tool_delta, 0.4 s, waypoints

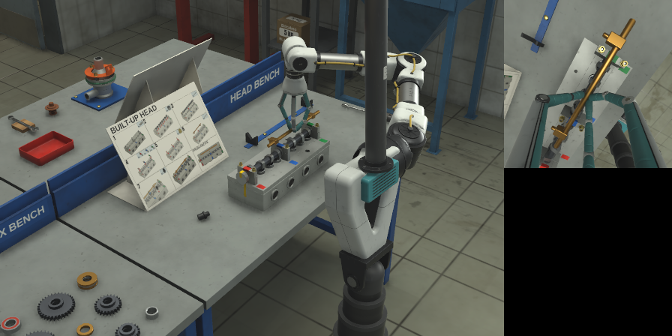R 128 1229 2138, 1 100 1, 79 0 -62, 6, tips 0 -14 200, 5 5 197, -5 5 198. Base. Camera 1388, -1 54 84, 100 2 0

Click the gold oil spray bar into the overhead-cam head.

R498499513500503501494t500516494i489491495m511491494 B500500500
